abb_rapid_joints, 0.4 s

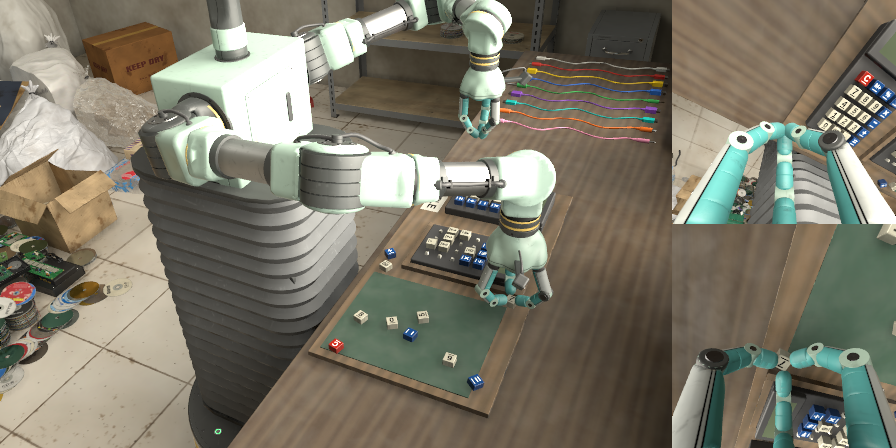R joints 100 15 -112 64 -100 92 29, 617 -111 42, 0 0 -100, -98 20 0, 17, tips 0 -16 132, 14 8 133, -15 8 132. L joints 107 61 -97 116 -117 115 -12, 425 315 122, 0 0 -100, 88 -48 -1, 0, tips 0 9 147, 7 -2 147, -6 -3 147. Torso joints 317. Base. Camera 769 -892 744, -43 70 -57, 88 47 -8
T_ROB_R: MoveAbsJ [99.9,14.9,-111.7,63.5,-100.5,92.4,29.2], vmax, fine, tool0;
T_ROB_R: g_MoveTo 16.7;
T_ROB_R: Set_thumb [0.0,-15.8,132.0];
T_ROB_R: Set_index [14.0,7.9,132.6];
T_ROB_R: Set_middle [-15.0,8.3,132.2];
T_ROB_L: MoveAbsJ [107.2,60.9,-97.1,115.7,-117.4,115.0,-12.0], vmax, fine, tool0;
T_ROB_L: g_MoveTo 0.0;
T_ROB_L: Set_thumb [0.0,8.8,146.6];
T_ROB_L: Set_index [6.8,-2.5,146.6];
T_ROB_L: Set_middle [-6.2,-2.6,146.7];
Set_torso [316.6];
Set_base [0.0,0.0,0.0];

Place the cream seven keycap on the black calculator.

T_ROB_R: MoveAbsJ [101.4,11.0,-106.8,75.1,-103.8,94.1,85.7], vmax, fine, tool0;
T_ROB_R: g_MoveTo 1.6;
T_ROB_R: Set_thumb [0.0,-13.2,130.2];
T_ROB_R: Set_index [9.3,5.2,129.6];
T_ROB_R: Set_middle [-10.8,5.8,129.2];
T_ROB_L: g_MoveTo 0.5;
T_ROB_L: Set_thumb [0.0,5.3,144.7];
T_ROB_L: Set_index [1.7,1.2,144.2];
T_ROB_L: Set_middle [-1.4,0.2,143.9];
Set_base [0.0,-0.1,0.0];
